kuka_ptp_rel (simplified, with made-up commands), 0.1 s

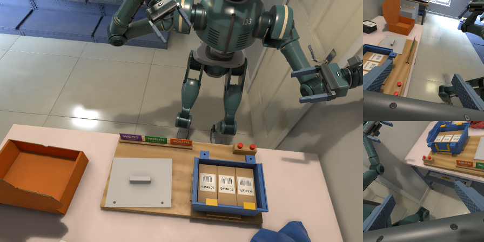R joints 37 65 30 141 -58 91 35, 266 -215 368, 49 68 -54, 67 -69 -26, 110. L joints 56 33 3 92 -73 109 -35, 459 225 355, 7 -92 -38, -100 -6 -4, 110. Torso joints 337. Base. Camera 1021 -115 868, -57 -4 -82, -14 99 5

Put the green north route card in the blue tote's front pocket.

R: PTP_REL {A1 -0.07, A2 -0.14, A3 0.26, A4 0.01, A5 0.07, A6 0.18, A7 0.03}
L: PTP_REL {A1 0.02, A2 -0.01, A3 -0.01, A4 0.14, A5 0.01, A6 -0.03, A7 0.12}
SET_base({forward 1.9, left -6.4, turn_left 0.00})
